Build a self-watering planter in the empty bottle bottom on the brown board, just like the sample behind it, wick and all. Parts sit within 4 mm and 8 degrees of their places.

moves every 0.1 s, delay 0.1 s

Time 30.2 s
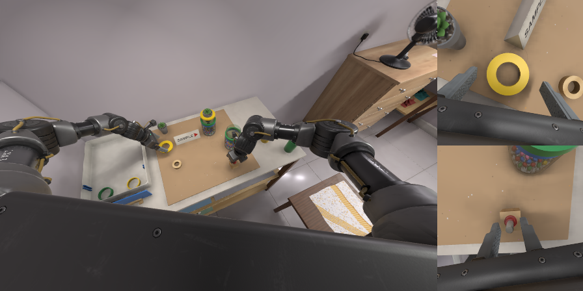C557 R525676340490598516585500552029e587588313 L419681369534591524558500419108e374581307 E507557

hold
hold
R500499500
R500491500
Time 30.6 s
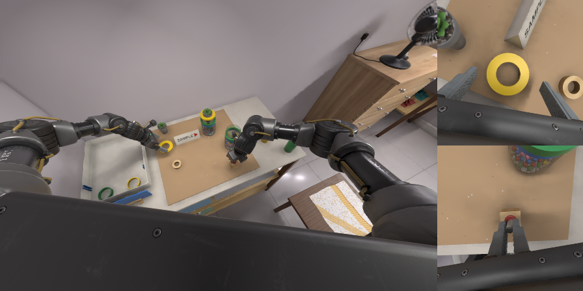C557 R525676340490598516585500552010e587589313 L419681369534591524558500419108e374581307 E507557

R500480500
R500470500
R500466500e501472511
R500459504500502499500e498456516
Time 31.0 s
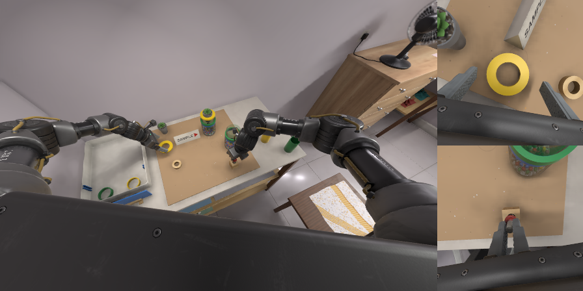C557 R524667340489598516585500552010e588585314 L419681369534591524558500419108e374581307 E507557

R500454508500503499500e495447517
R499452516499504500500e492442515
R499453523499505500500e493451510
R498456533500505500500e489461507
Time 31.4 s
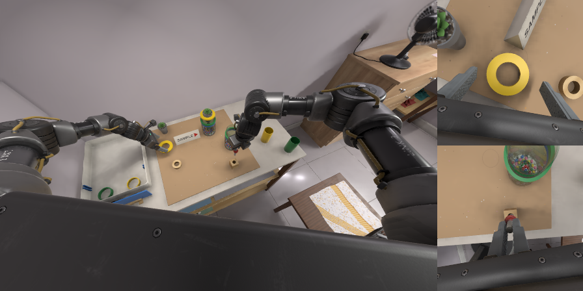C557 R524649345491598517588500548010e587565320 L419681369534591524558500419108e374581307 E507557

R498462538500505500500
R498469543500504500500
R498475547500504500500
R497488541500504500500
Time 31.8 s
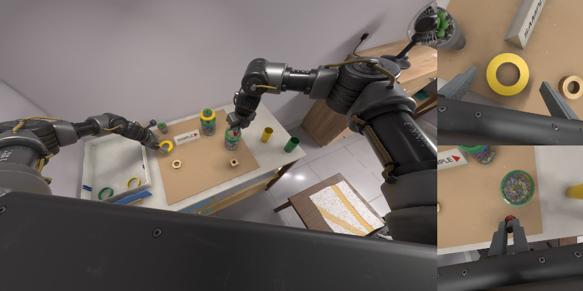C557 R523634361492598517591500542010e582551323 L419681369534591524558500419108e374581307 E507557

R498500530501503500500
R499505516
R501503506501501500500
R501501500
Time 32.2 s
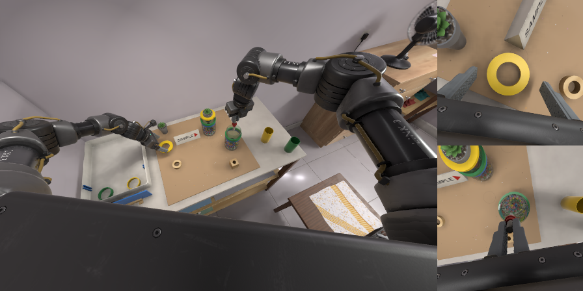C557 R523633372493598518592500539010e575550323 L420681369534591524558500419108e374581306 E507557

hold
hold
R501510505 L500503501
R502521510 L500505502
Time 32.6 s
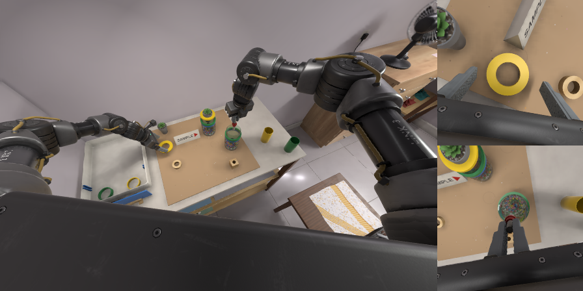C557 R523633372493598518592500539010e574550324 L419681369534591525558500419108e374581307 E507557

R502535509 L501508502
R501542505 L501510502
R500547501 L502512502
R500544501 L503512502
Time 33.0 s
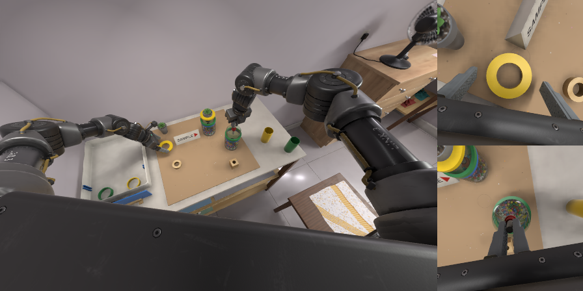C557 R523648375493598517592500539010e570558323 L420685370534591524558500419108e376583307 E507557

R501542500 L502511501
R500536500 L502510500
R500527500 L502509501
R500519499 L502508501
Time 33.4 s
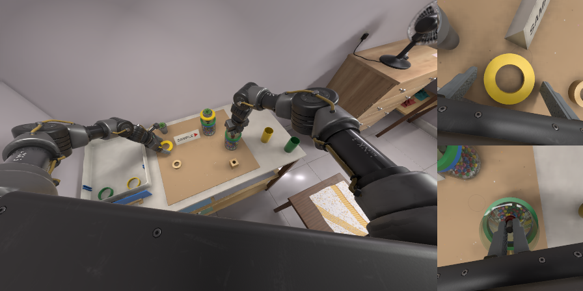C557 R524665375493598517592500539010e566569321 L421689370534591524558500419108e379586309 E507557

R501514499 L501506500
R500512500 L501505500
R500507500
hold
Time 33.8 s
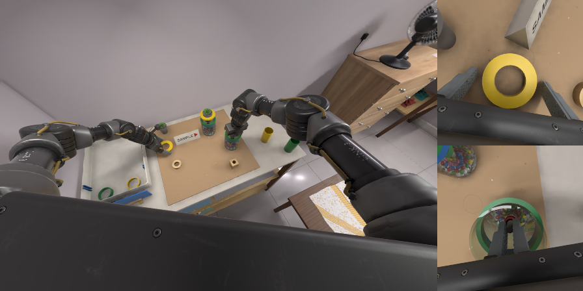C557 R524670375493598518592500539010e563574320 L421692371534591524558500419108e380588309 E507557

hold
R500500500500500500510 L500500500500501500470
R500500500500500500509
hold
hold
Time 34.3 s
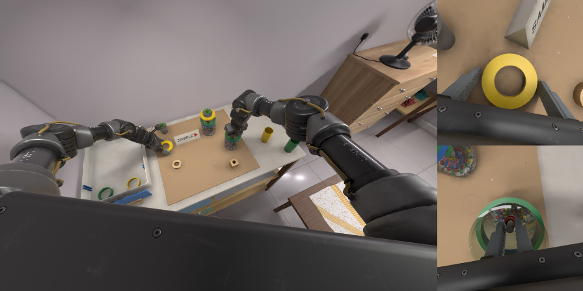C557 R523671375493598518592500539021e563575320 L421692371534591524558500418092e381588309 E507557

hold
hold
R501498499 L500497500
R501489498 L500487500500499500504
R502478496 L501474500
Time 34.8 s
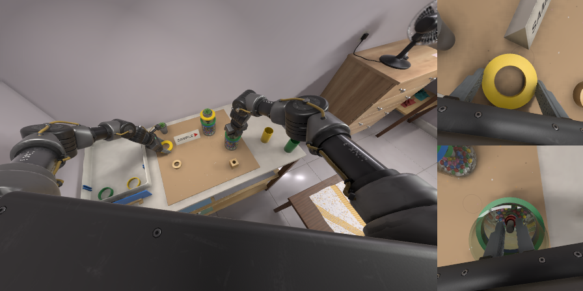C557 R523670375493598518592500539019e563574320 L421692371534591524557500418085e381588309 E507557

R503465494 L506460500500497500500
R504456490 L513450500500496500500e484471499
R507456483502499501500 L522448500500496499500
R510463475504499502500 L529452500500496499500
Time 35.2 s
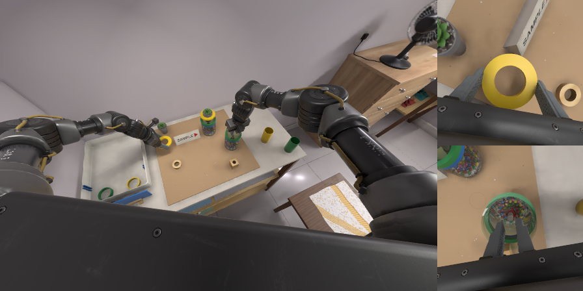C557 R525657372493598518592500539019e572566322 L424677371533591526561500421085e375579308 E507557

R514473466506498503500 L538458500500496500500
R516482459507498504500e551490491 L544464500500496500500
R517487455508498505500e549494488 L549470501500496500500
R517490453508498504500e544498487 L551475501499496500500
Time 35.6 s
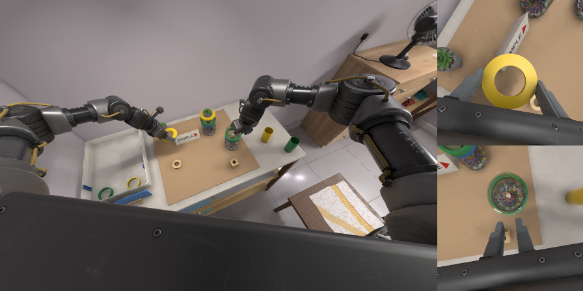C557 R529645360489596526591500541019e591559320 L438659371532590528565500424085e375572311 E507557

R517492453508497504500 L553480500499496500500
R516494455507497504500 L554483500500496500500
R513495463506498503500 L555488500500496500500
R509497473504499502500 L556490501500496500500
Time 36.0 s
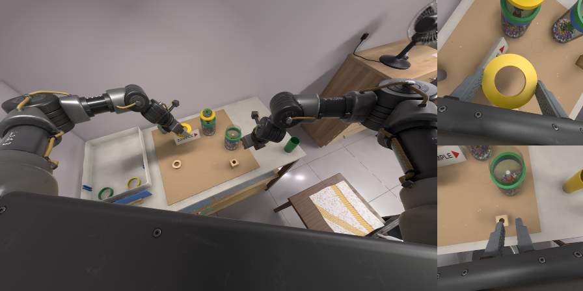C557 R536641341482591537590500544019e607559314 L459650371531591530570500428085e386571321 E507557

R504499486 L556493501500496500500
R502500496 L555495501500496500500e549499522
R500500500500500500500 L557497501500496500500
R500500500 L556498500500496501500
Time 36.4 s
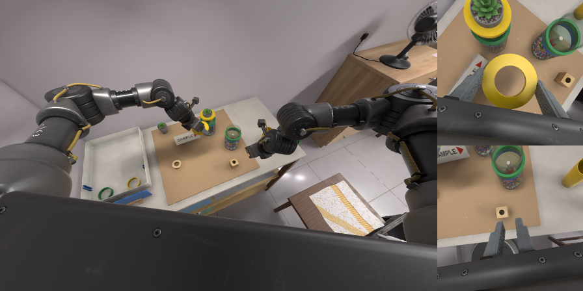C557 R538640334480589541589500545019e611560312 L482647371529591531574500433085e405572331 E507557

L557500499500496500500
L554500500501496500500
L544502500501496500500
L532502500
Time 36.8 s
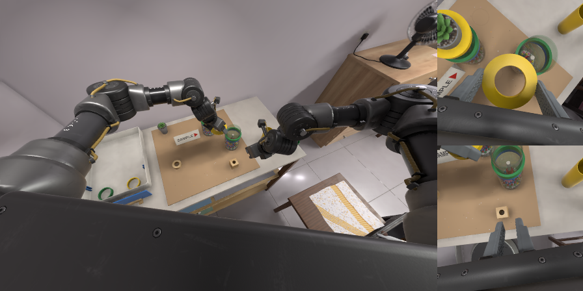C557 R538640334480589541589500545019e611560312 L505647371527591533578500437085e428573336 E507557

L516501499
L505500500
hold
hold
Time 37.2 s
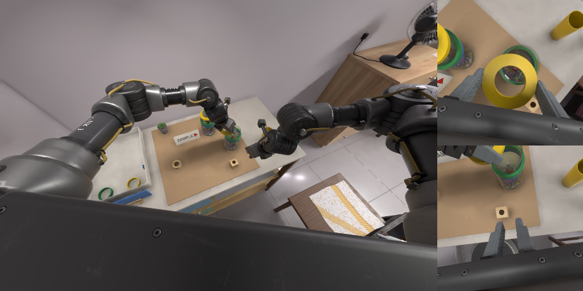C557 R538640334480589541589500545019e611560312 L514648371526590534579500439085e437573337 E507557

hold
L510502503497499502500
L519504506494499504500
L523507508493500505500
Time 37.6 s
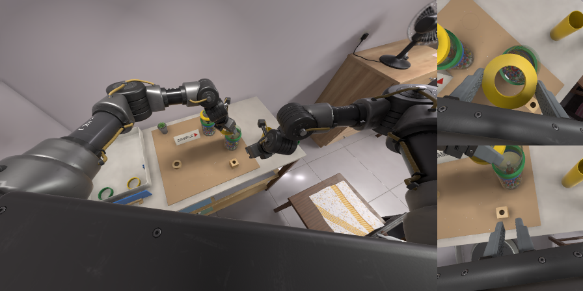C557 R538640334480589541589500545019e611560312 L516648372525591533579500439085e440573337 E507557

L519509508494500505500
L512510506497500503500
L505508503
L500506502
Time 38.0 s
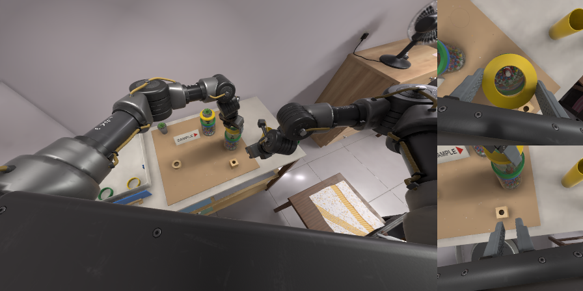C557 R538640334480589541589500545019e611560312 L523652375519595525579500439085e454572335 E507557

L500504503501500499500
L501504502503500498500
L501504500506500496500
L499504499507500495500
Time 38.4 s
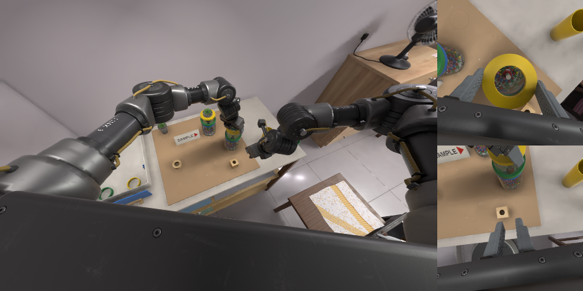C557 R538640334480589541589500545019e611560312 L524654376520594527579500439085e455573335 E507557

L497503498506500495500
hold
hold
hold
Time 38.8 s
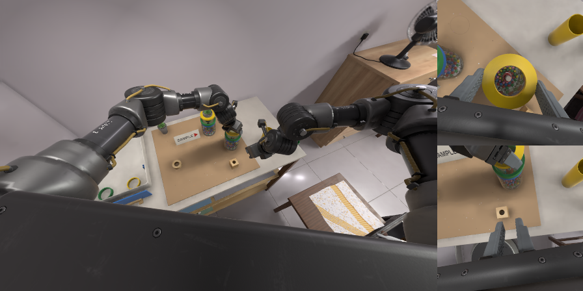C557 R538640334480589541589500545019e612560312 L523655376526590534579500439085e448576335 E507557

hold
L501500499
hold
hold
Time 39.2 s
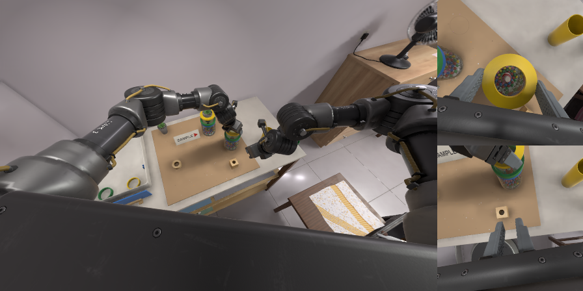C557 R538640334480589541589500545019e611560312 L523655375526591534579500439085e448576335 E507557

L500500499
hold
hold
hold
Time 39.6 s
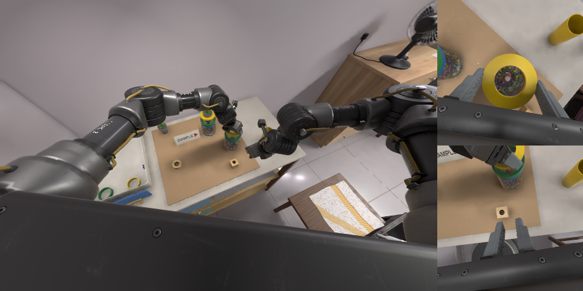C557 R538640334480589541589500545019e611560312 L523655375526591534579500439085e448577335 E507557

hold
hold
L500500500500500500521
hold
hold
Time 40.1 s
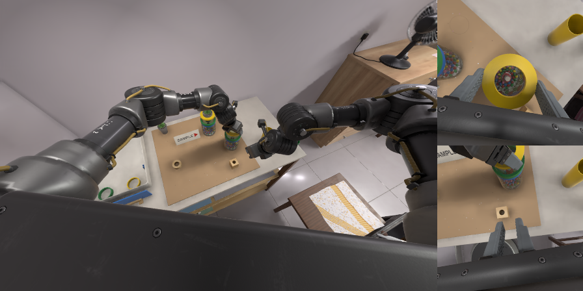C557 R538640334480589541589500545019e611560312 L523655375526591534579500439089e448577335 E507557

hold
hold
hold
L498493498
L496481496500499500500
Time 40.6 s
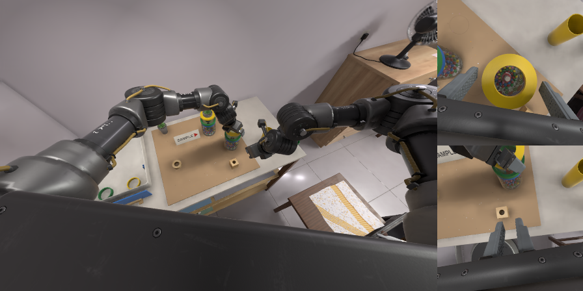C557 R538640334480589541589500545019e611560312 L523655375526591534579500439106e448577335 E507557

L484475499501497500500
L464478503501493500500
L449487507501490499500
L443494511500489499500
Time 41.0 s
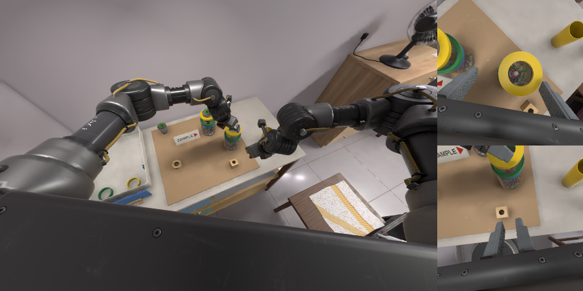C557 R538640334480589541589500545019e611560312 L513646375524590537583501445106e440573337 E507557

L442501512500489500474
L443504513501489500500
L444506512501489500500
L444507512501489500500
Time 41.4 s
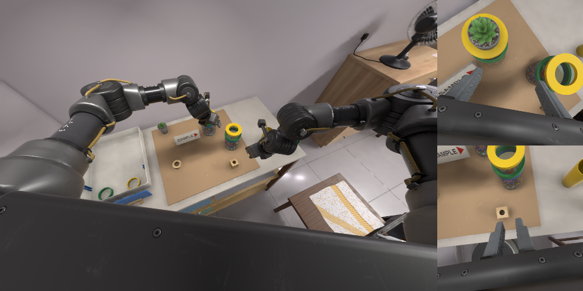C557 R538640334480589541589500545019e611560312 L490647380518589541591500458085e422572335 E507557

L443508512501489500500
L443509513501489500500
L444510513501489500500e466499487
L443511513501489500500
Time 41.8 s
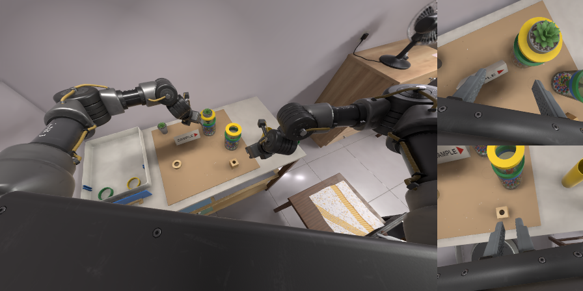C557 R538640334480589541589500545019e611560312 L467650386512589544596501474080e406574331 E507557

L445511513501490500500
L445512513501490500500
L444513513501489499500
L445514513501489499500
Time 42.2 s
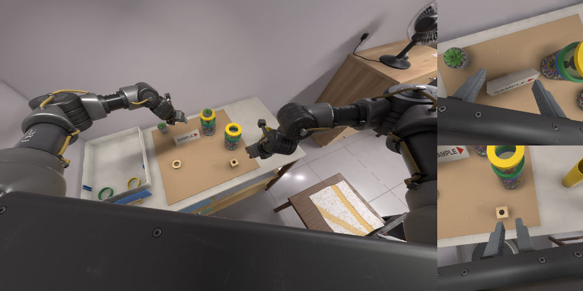C557 R538640334480589541589500545019e611560312 L444655391505588547599501488080e394574325 E507557

L446515512501489500500
L446516512501489500500
L454517510501490500500
L465517508501492500500
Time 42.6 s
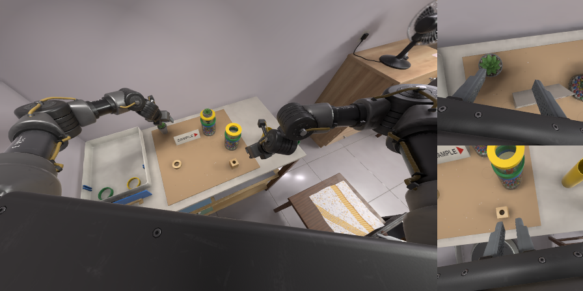C557 R538640334480589541589500545019e611560312 L421662396498588548600500504080e386576319 E507557

L480513505
L491506502501498500500
hold
hold
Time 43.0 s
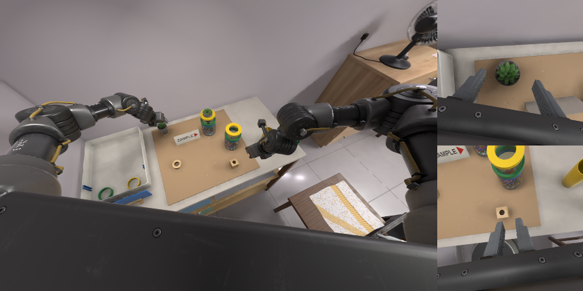C557 R538640334480589541589500545019e611560312 L414666398496587548600499510080e385578317 E507557

hold
L500500500
hold
L499504501
L498512504
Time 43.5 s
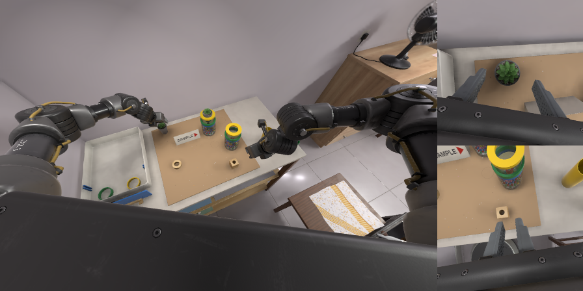C557 R538640334480589541589500545019e611560312 L414666398495587549599500510080e385578317 E507557

L498520506
L498525508
L499524507
L500520505
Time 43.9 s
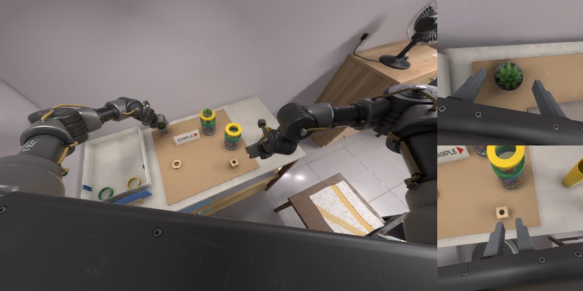C557 R538640334480589541589500545019e611560312 L413673401495587548600500510080e389582319 E507557

L500513503
L499505501500500501500
hold
L500499500
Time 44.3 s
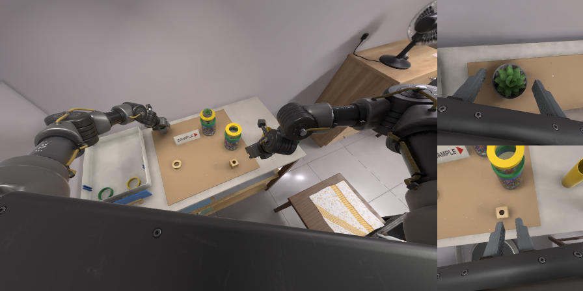C557 R538640334480589541589500545019e611560312 L413679402495587548600500510080e393586320 E507557

L500500500500500500469
hold
hold
hold
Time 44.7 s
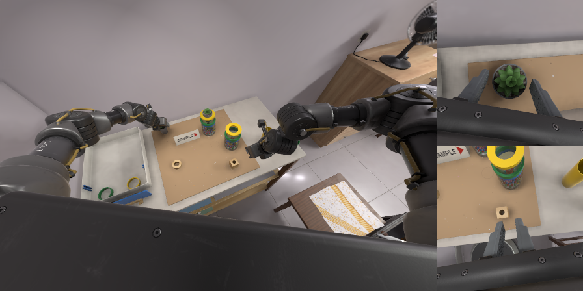C557 R538640334480589541589500545019e611560312 L413679402495587548600500510063e394586320 E507557

hold
hold
L502494499500501500500
L506484498500502500500
L516475495500505500500
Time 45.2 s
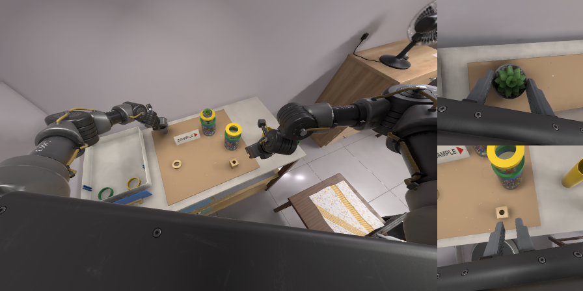C557 R538640334480589541589500545019e611560312 L413679402495587548600500509056e393586320 E507557

L532471491500509500500
L543470488500512500500e496483505
L549473487499513500500
L550475487499513500500
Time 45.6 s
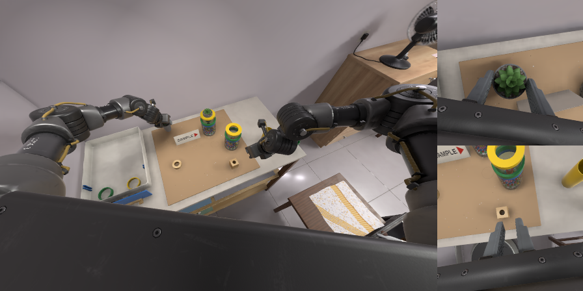C557 R538640334480589541589500545019e611560312 L424668399500587549600501498056e390580320 E507557

L550476487500513500500
L550476487500513499500
L551477486500513499500
L550478485500512500500
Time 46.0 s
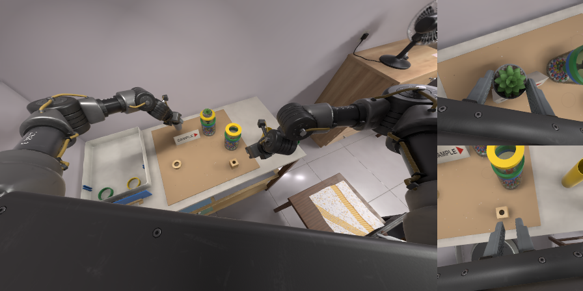C557 R538641334480589541589500545019e611560312 L445658393510587548598500480056e392575323 E507557

L551478485500513500500
L551479486499513500500
L551479486499513500500
L551479486500513500500e527487515
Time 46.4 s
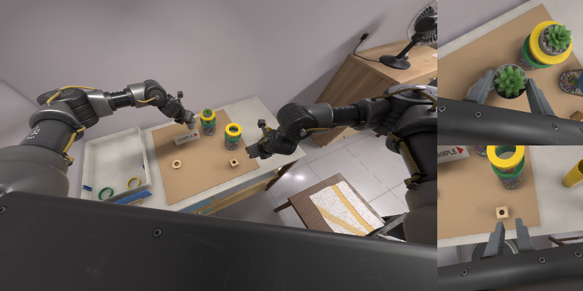C557 R538640334480589541589500545019e611560312 L465649387518587545593500462056e399572328 E507557

L552479486500513500500
L552480485500513500500
L552481484500512500500
L551483484500512500500
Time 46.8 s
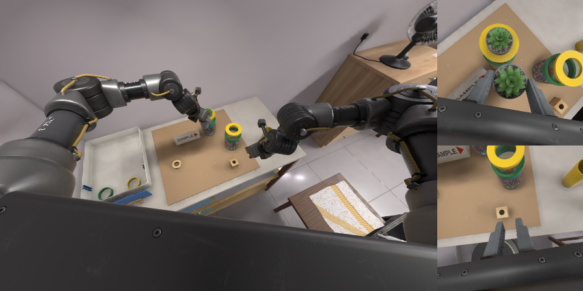C557 R538640334480589541589500545019e611560312 L487640381526588541584500446056e411567334 E507557

L552484484500513500500
L545489487500512500500
L536495489500509499500
L522500493500505499500
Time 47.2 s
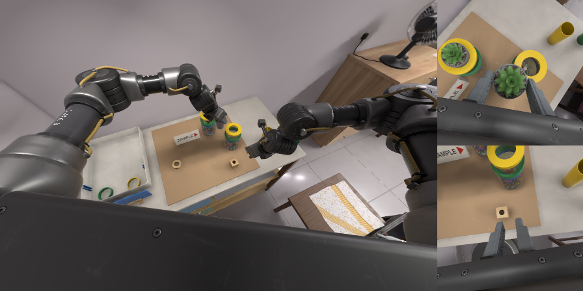C557 R538640334480589541589500545019e611560312 L508634375533588536573501432056e426564338 E507557

L510500497
L501500500500501500500
hold
hold
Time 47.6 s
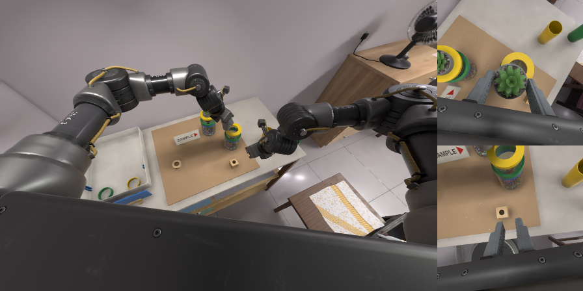C557 R538640334480589541589500545019e611560312 L513634373535587534570500428055e430565338 E507557

hold
hold
hold
L500499500
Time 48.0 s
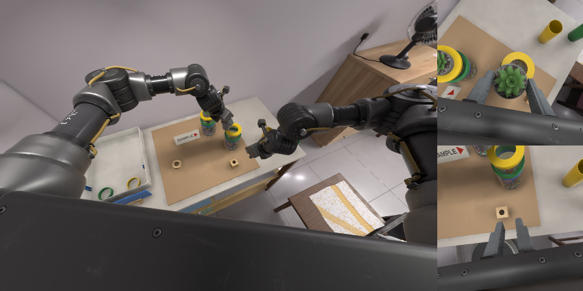C557 R538640334480589541589500545019e611560312 L513634373535587534569500428055e430565338 E507557

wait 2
L500500500
hold
L501500500
L508500501
L517502503
L525507504
L526514504
